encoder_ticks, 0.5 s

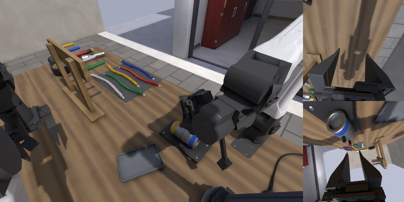R joints 83 -12 124 63 143 86, 195 -83 915, 79 -4 -61, 8 100 4, 31. L joints 1 24 77 79 90 1, 397 293 913, 0 -1 -100, -1 100 -1, 75. Camera 13 176 1285, 61 -43 -66, -61 -79 -6
2995,1909,3461,2760,3670,3028,31,2057,2324,2921,2946,3067,2062,75

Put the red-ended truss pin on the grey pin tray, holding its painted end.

2993,1909,3464,2746,3673,3028,31,2057,2324,2921,2946,3067,2062,75
